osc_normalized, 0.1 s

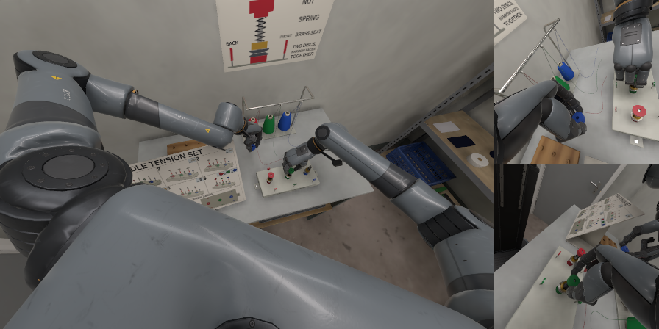R 471 -35 106, -1 -1 -100, -51 86 0, 10, tips 17 29 124, 25 67 125, 6 44 75, -13 40 67. L 479 146 172, -17 -9 -98, -95 26 14, 17, tips 17 -27 123, 25 -61 125, 6 -62 125, -14 -43 56. Base. Head 22 62. Camera 110 24 742, 44 17 -88, 37 -93 0

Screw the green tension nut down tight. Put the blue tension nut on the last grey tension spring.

[0.000, 0.000, 0.000, 0.000, 0.000, 0.000, 1.00, 0.006, 0.073, -0.022, -0.006, -0.071, -0.029, 0.000, -0.002, -0.011, 0.001, -0.002, -0.011, 0.000, 0.000, 0.000, 0.000, 0.000, 0.000, 0.95, 0.000, 0.000, 0.000, 0.000, 0.000, 0.000, 0.000, 0.000, 0.000, 0.000, 0.000, 0.000, 0.000, 0.000, 0.000, 0.000, 0.000]
